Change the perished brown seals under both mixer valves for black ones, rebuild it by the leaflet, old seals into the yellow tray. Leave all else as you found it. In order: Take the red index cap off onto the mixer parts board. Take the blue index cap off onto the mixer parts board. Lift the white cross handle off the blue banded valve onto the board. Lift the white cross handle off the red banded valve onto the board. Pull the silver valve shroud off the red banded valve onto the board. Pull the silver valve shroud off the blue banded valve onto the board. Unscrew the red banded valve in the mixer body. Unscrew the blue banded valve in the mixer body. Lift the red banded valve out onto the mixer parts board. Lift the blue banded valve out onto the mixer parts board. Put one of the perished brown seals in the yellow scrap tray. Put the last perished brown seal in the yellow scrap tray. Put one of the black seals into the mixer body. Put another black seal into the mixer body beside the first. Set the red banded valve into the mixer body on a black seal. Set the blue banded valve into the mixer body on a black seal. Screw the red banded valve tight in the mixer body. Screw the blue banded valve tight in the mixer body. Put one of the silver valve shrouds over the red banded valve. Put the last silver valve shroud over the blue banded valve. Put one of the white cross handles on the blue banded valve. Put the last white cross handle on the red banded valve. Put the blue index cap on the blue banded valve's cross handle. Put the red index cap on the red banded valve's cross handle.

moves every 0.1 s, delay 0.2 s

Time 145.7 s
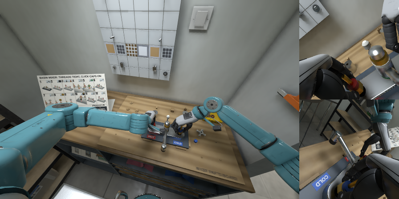C542 R543622323500600500400500507016t516529624i524561624m505561625e602576264 L504622333511599507484509402014t515468624i524436626m506442624e421572309

Lt500502500i500499500m500498500
Lt501502500i500498500m500497500
Lt501503500i500498500m500496500
Lt500509500i499492499m500486500
Lt500508500i499493499
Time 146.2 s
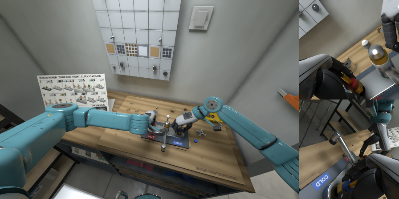C542 R543622323500600500400500507016t516530624i524561624m505561625e602576264 L504622333511599507484508402019t515471624i525433626m506440624e421572309

Li499495500m501490501
hold
L501499500499498502500
Rt499519494i498493499m501489495 L504499501497495505500i500501500
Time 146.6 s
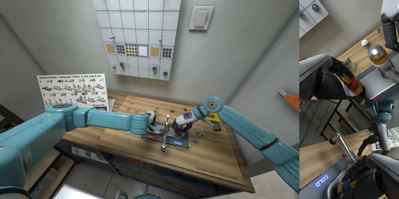C542 R543622323500600500400500507016t516530624i524561624m505561625e602576264 L504622333511599507484509402037t515479624i524426625m506427625e421572309

L505499501495493506500t500500501
L505499501495493507500
L504500501496494505500
L503500500498497503500
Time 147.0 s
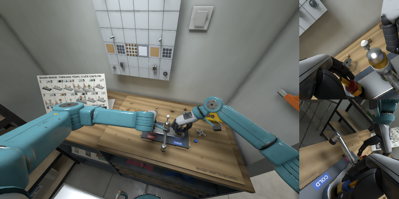C542 R543622323500600500400500507017t516529624i523561625m507562625e602576264 L505622333504600502491503400037t515479624i524427626m507427625e427572310

Le503496502
hold
R500501500
hold
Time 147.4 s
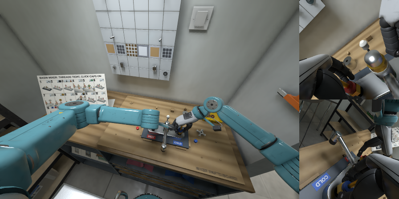C542 R543622323500600500400500507017t515529624i523561625m507562625e602577264 L506622333500600500495500400037t515479625i524427626m507427625e432572312

hold
hold
L499501501
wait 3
Lt500494500i500506500m500505500
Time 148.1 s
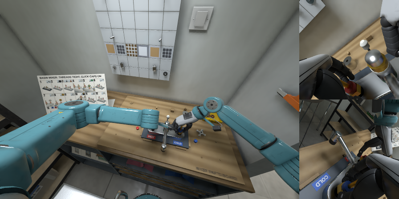C542 R543622323500600500400500507017t515529624i523561625m507562625e602577264 L506622333500600500495500400037t515479625i524427626m507427625e431572312

hold
Rt500518494i499494497m499489495 Lt500494500i500506500m500505500
Lt500494500i500506500m500505500
Lt500499500i500506500m500505500
Li500506500m500505500
